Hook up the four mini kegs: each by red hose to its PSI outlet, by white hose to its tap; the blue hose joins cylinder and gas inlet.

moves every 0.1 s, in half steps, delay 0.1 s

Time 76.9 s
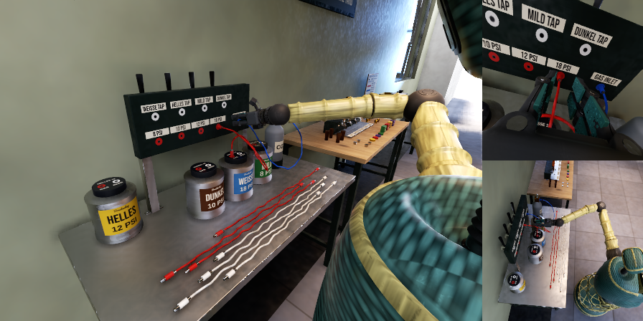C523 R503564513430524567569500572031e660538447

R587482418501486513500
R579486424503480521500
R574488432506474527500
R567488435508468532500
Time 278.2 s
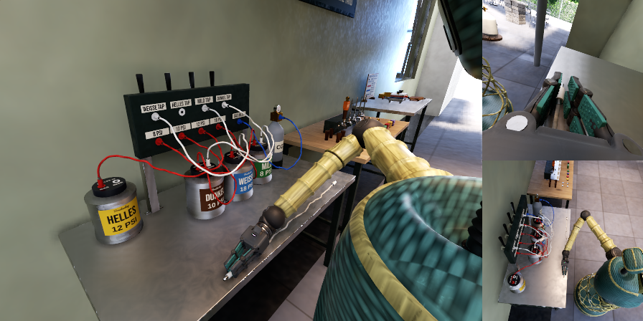C523 R497654386436530429425500567014e625566463

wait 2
R497492499
R495476498501498497500
R490444494502494495500
R485418490501488490500
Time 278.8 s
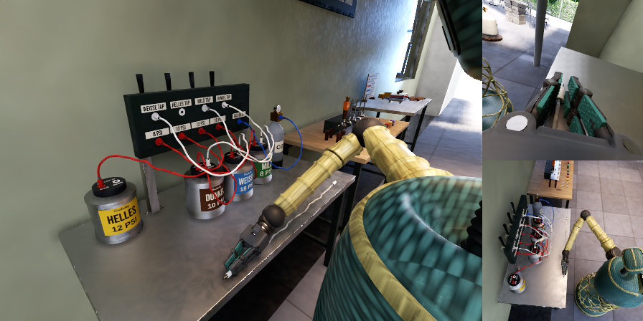C523 R497652386437531429425500566014e624564463

R478404485503480485500e444376478
R471398481502476483500e430366468
R468388479505470484500e415354453
R464378476506462483500e406352438
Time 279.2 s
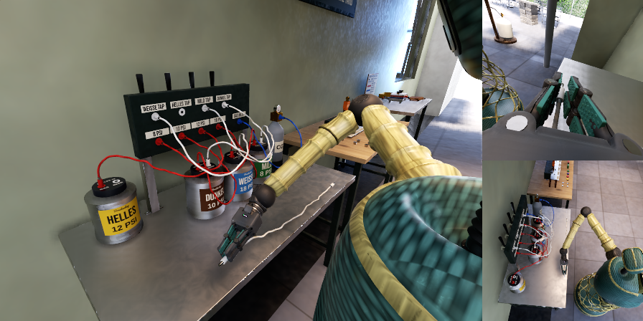C523 R492632384449537422418507557014e613539459

R461374476511456483500e404358425
R461372476513452486500
R462370477518448490500
R462372477521444493500
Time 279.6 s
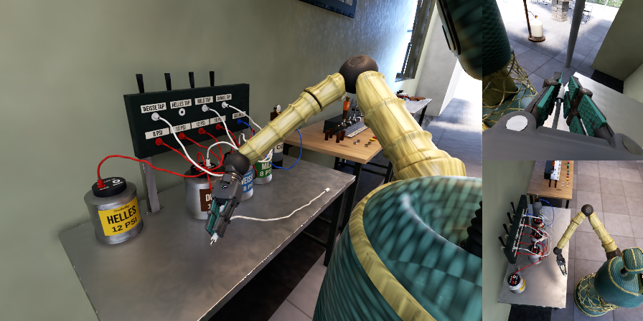C523 R485606379480548414406514530014e594509444

R457378480524440498500
R453386489528438501500e411438417
R441406510531438506500e406458424
R426430532533438509500e397478429
